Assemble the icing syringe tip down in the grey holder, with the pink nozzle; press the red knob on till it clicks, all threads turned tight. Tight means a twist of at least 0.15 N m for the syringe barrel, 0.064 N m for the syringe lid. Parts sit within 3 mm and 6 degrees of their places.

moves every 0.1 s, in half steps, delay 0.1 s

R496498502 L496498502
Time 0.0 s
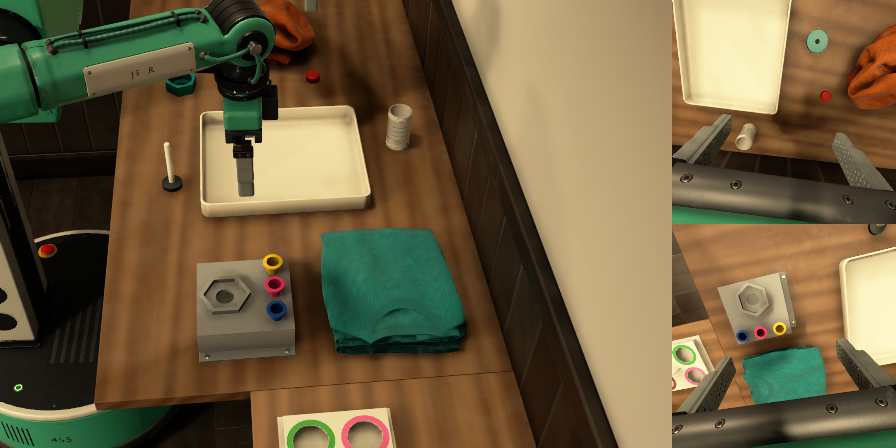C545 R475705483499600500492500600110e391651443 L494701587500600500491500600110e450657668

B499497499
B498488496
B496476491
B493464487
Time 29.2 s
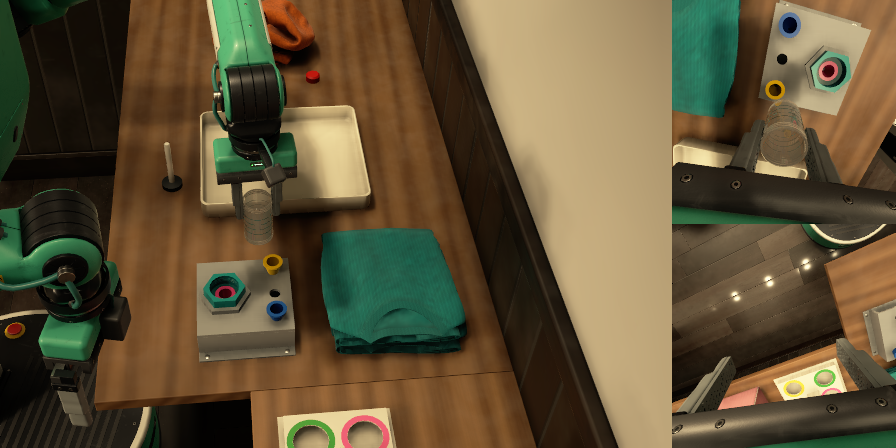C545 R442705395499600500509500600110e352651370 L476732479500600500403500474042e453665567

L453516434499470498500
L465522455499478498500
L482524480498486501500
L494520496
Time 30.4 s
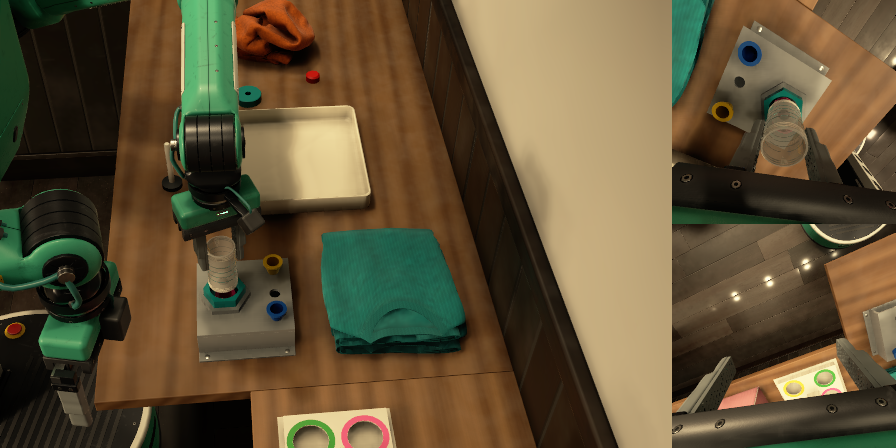C545 R442705395499600500509500600110e352651370 L467739466499600500411499454042e452667557

L499508503
L496510502
L496510502
L498510501
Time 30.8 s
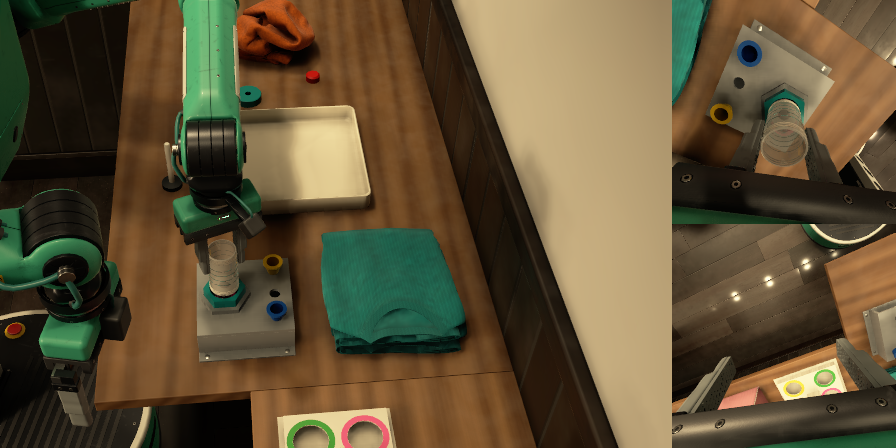C545 R442705395499600500509500600110e352651370 L467741466500600500411499454042e452668557

L499510503
L497510504
L497506504500514500500e500502496
L499502503499538498500
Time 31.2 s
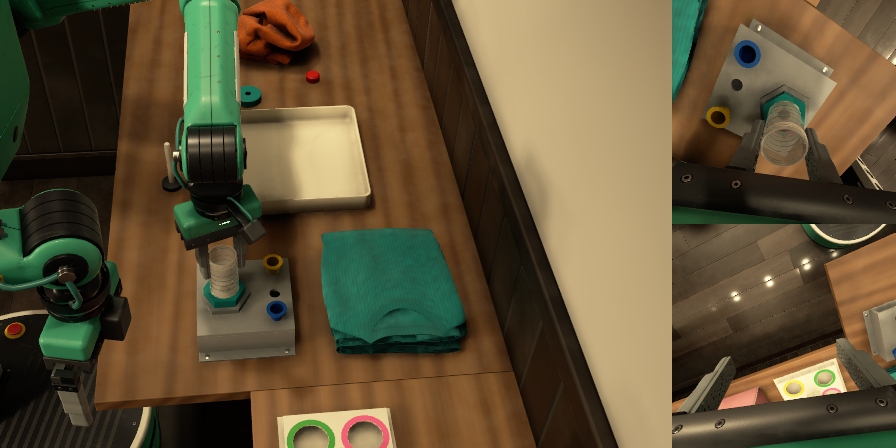C545 R442705395499600500509500600110e352651370 L467744466500600500411499455042e452669557

L499502503499566498500
L499502503500588500500
L499502503500600500500
L499502503500604500500
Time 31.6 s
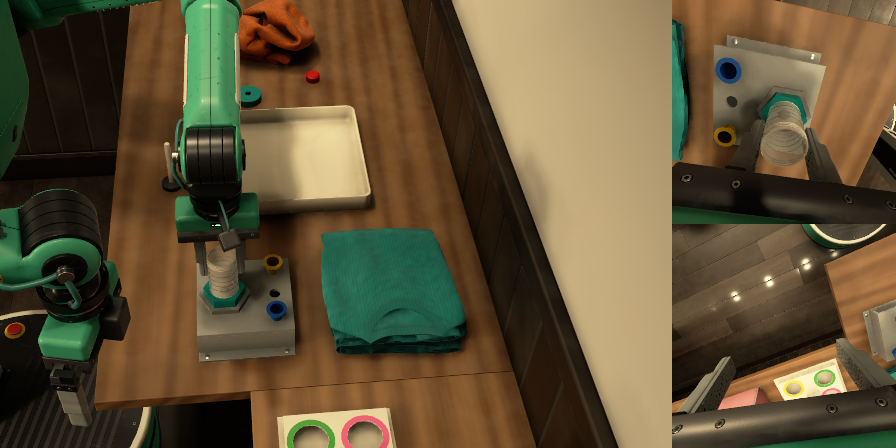C545 R442705395499600500509500600110e352651370 L467744466500600500400500505042e454673557

L499502503500604500500
L499502503500606500500
L499502503499606498500e506520499
L499502503499604498500
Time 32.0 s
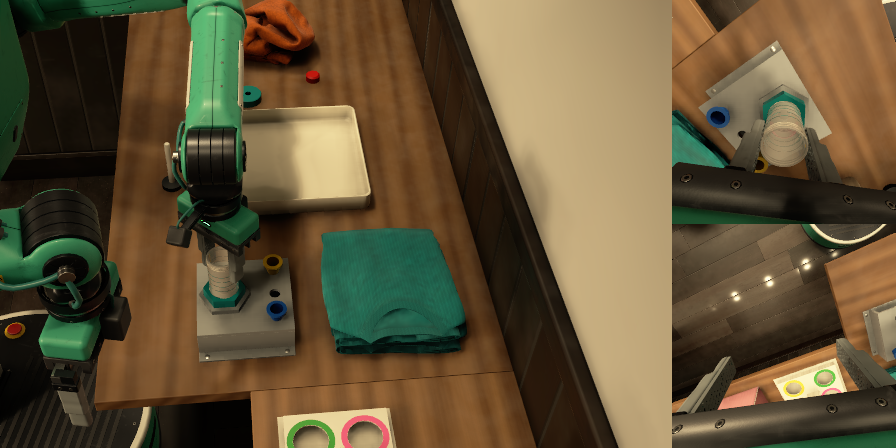C545 R442705395499600500509500600110e352651370 L467744466500600500431500573042e456678558

L499502503500604500500
L499502503500604500500
L500502504500606500500
L500502504499606498500
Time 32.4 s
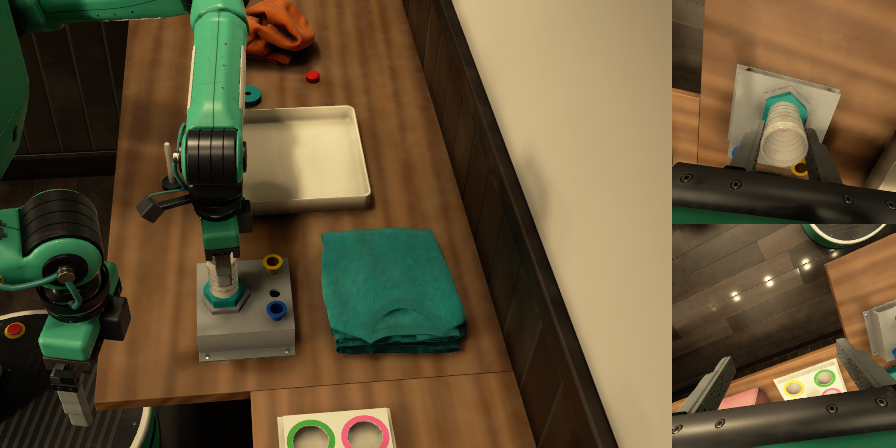C545 R442705395499600500509500600110e352651370 L467744466500600500500500600042e457682559

L500502504499604498500
L500502504500604500500e503516496
L499502503502598499500
L499502503501584497500
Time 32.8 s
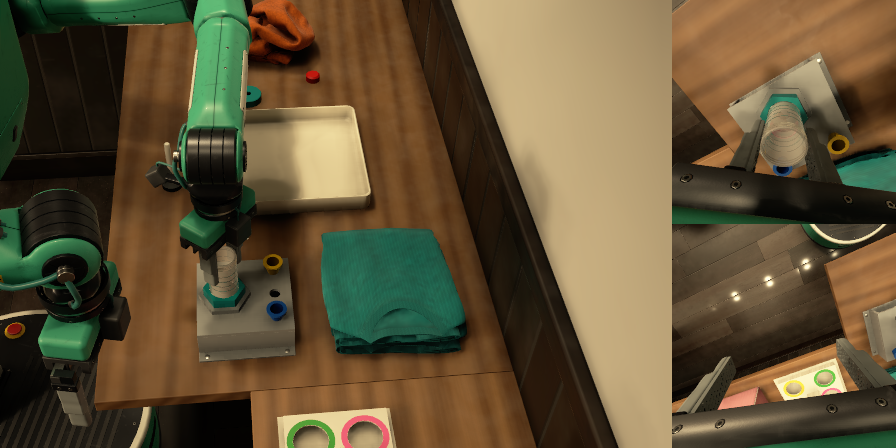C545 R442705395499600500509500600110e352651370 L467744466499600499569501573042e458685559

L500502504501564497500
L500502504500546500500
L500502504500528500513
L500502504500512500500
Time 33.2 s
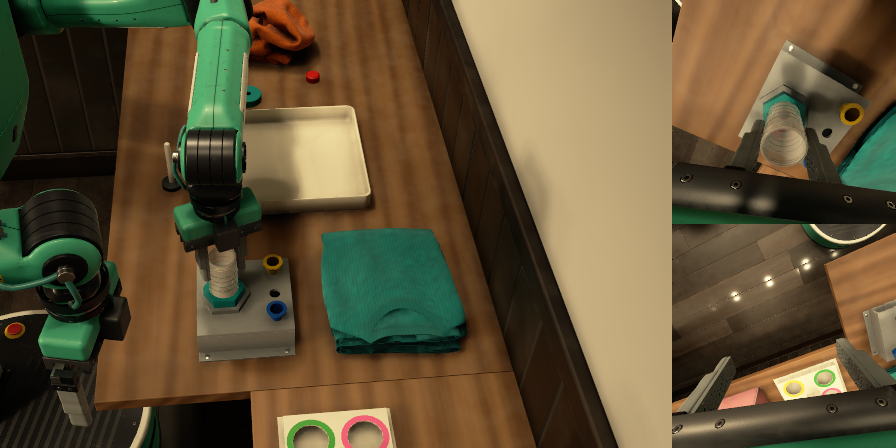C545 R442705395499600500509500600110e352651370 L467744466500600500593501538042e458687559

hold
hold
L496496502499486498500
L496496502500458500500
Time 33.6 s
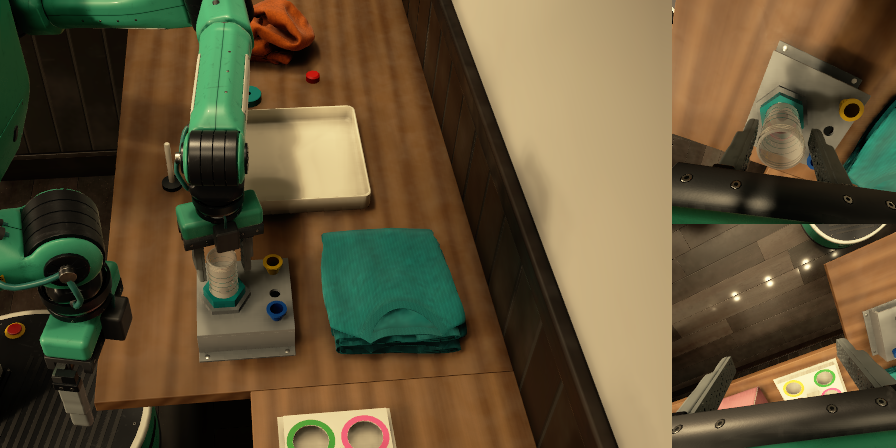C545 R442705395499600500509500600110e352651370 L468745466500600500593501536055e458687559

L497498504500428500500
L499498503500406500500
L499498503500394500500e495480494
L498498501500390500500
